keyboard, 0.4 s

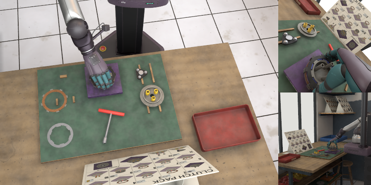R -105 1061 575, 6 100 -1, 54 -4 -84, 96, tips 15 -13 123, 21 101 125, 4 101 125, -12 102 121, -27 94 107. Base. Camera 1949, 4 90 42, 100 -4 0

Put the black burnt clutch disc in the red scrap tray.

> r15 x12
